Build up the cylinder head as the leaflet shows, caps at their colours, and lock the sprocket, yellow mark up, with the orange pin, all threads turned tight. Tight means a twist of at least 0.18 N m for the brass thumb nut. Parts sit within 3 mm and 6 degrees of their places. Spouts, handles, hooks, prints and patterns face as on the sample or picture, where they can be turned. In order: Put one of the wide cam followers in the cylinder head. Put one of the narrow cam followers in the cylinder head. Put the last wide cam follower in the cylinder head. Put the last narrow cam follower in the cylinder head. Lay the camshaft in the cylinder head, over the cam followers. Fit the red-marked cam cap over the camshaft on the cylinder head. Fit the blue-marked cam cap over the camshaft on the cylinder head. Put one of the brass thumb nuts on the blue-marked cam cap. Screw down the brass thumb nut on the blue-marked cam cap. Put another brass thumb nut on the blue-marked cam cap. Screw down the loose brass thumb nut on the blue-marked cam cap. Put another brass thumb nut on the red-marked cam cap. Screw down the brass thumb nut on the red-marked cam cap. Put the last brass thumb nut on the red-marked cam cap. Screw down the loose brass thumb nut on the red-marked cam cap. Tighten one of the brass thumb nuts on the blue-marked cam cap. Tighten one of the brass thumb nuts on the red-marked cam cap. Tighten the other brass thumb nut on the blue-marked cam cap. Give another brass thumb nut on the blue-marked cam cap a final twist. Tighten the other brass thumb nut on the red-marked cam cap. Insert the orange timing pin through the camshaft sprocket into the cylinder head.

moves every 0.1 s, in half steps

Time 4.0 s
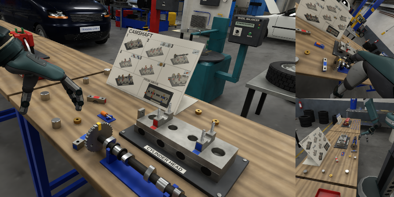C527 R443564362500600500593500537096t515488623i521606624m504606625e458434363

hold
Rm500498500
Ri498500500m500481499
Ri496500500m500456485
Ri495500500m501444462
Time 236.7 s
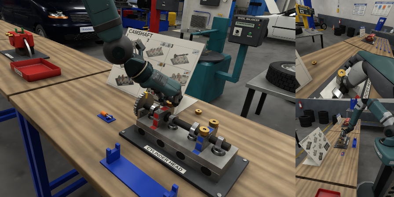C527 R518576399522586546590500457006t508533623i515564625m507545563e438455378

R498502498510510495500t518527489
hold
hold
Rt505515495i502484495
Rt498500500i500499500
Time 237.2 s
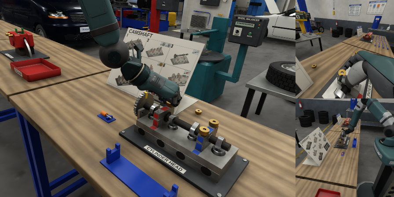C527 R518576399528581551588500452008t515532624i515564625m507545563e438456378

Rt499498500i500502500
Rt499496500i500504500
R500502498t501493500i500506499m500500502
Rt501493500m500499506
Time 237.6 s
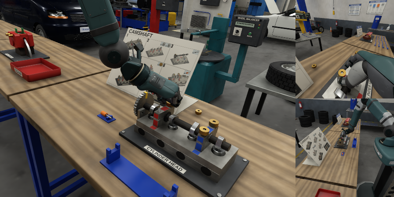C527 R518576399528581551587500451014t513528624i515569626m507545563e438456378

Ri500502500
Rt501498500m500500506
Rt501500501m500500506
hold
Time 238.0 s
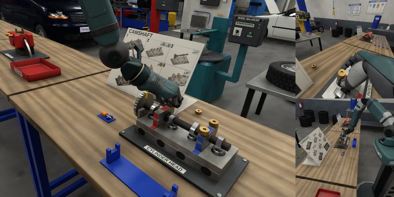C527 R518576399528581551587500451020t514523624i515571626m507544571e439456378

Ri500499500
hold
hold
R498476496t500498500i500502500m499500501
R502456498
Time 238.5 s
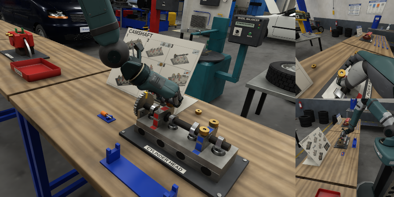C527 R518574399528581551587500451019t515523625i515571626m507544574e438455378

R523466522500498500500
R549492547500494500500
R564518560500492500500
R566534563500492500500
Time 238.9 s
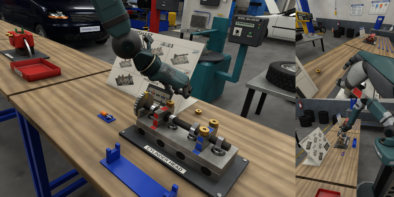C527 R527572407526581552589500455022t515521625i515573626m506544574e439457381

R562542560500492500500
R560546560500492498500
R560552560500492498500
R558556558500494498500
